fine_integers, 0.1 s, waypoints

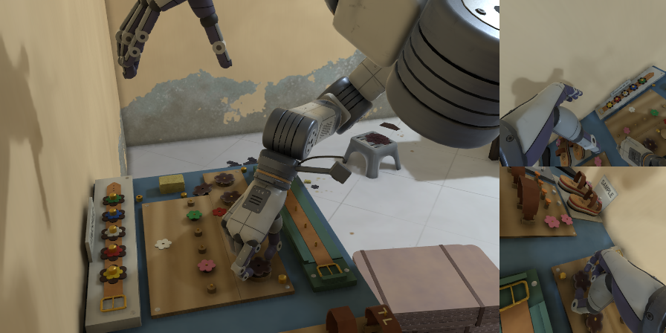R 513 34 12, 1 -1 -100, 71 71 0, 24, tips 17 20 107, 17 73 108, 6 45 63, -10 42 56, -22 41 51. L 611 27 355, 0 0 -100, -100 0 0, 96, tips 15 12 123, 21 -106 124, 4 -106 125, -13 -107 122, -28 -104 102. Base. Camera 608 659 546, -12 -87 -48, -99 14 -1
51314,3421,1183,11968,28840,-130,2386,1696,1978,10684,1662,7254,10764,633,4474,6300,-989,4209,5624,-2162,4139,5131,61116,2746,35505,22210,-22214,-2,9600,1512,1200,12309,2106,-10568,12422,400,-10623,12529,-1251,-10687,12155,-2812,-10441,10220,0,0,0

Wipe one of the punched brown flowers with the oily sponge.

51220,3337,630,11965,28872,-192,861,1715,2432,10561,1756,6699,10609,634,4483,6302,-1041,4166,5676,-2121,4118,5177,61136,2754,35492,22208,-22218,-12,9600,1512,1198,12309,2106,-10568,12422,400,-10623,12529,-1251,-10687,12155,-2812,-10441,10220,-19,-11,0
